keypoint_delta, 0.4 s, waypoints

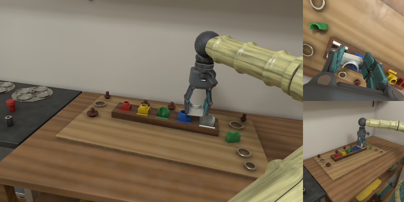R 193 349 721, 0 100 -1, -100 0 4, 57. Base. Camera 461, 3 42 91, 100 -7 0

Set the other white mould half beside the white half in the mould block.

R552526498493500488507500512 B501500500
